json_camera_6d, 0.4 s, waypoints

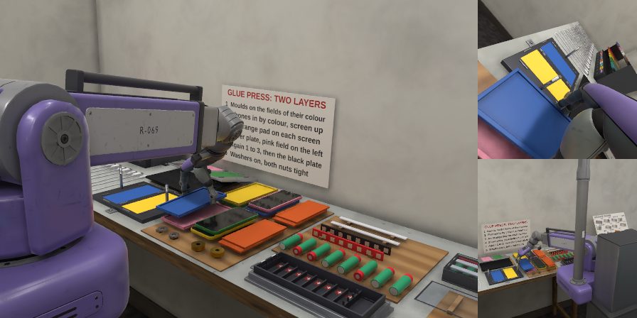R -102 93 1111, 12 91 39, -75 -17 63, 79, tips 15 -2 122, 24 92 122, 6 92 123, -8 28 67, -17 31 58. Base. Camera 1237, 2 -96 -27
{"arm": {"position": [-0.102, 0.093, 1.111], "rotation": [-0.646, 0.368, -0.669, -0.755, -0.174, 0.633], "gripper": 0.079, "thumb": [0.015, -0.002, 0.122], "index": [0.024, 0.092, 0.122], "middle": [0.006, 0.092, 0.123], "ring": [-0.008, 0.028, 0.067], "little": [-0.017, 0.031, 0.058]}, "base": [0.000, 0.000, 0.000]}

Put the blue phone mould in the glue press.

{"arm": {"position": [-0.131, 0.023, 1.115], "rotation": [-0.646, 0.361, -0.673, -0.755, -0.171, 0.633], "gripper": 0.064, "thumb": [0.017, 0.023, 0.121], "index": [0.023, 0.076, 0.123], "middle": [0.006, 0.082, 0.123], "ring": [-0.008, 0.028, 0.064], "little": [-0.016, 0.031, 0.057]}, "base": [0.000, 0.000, 0.000]}
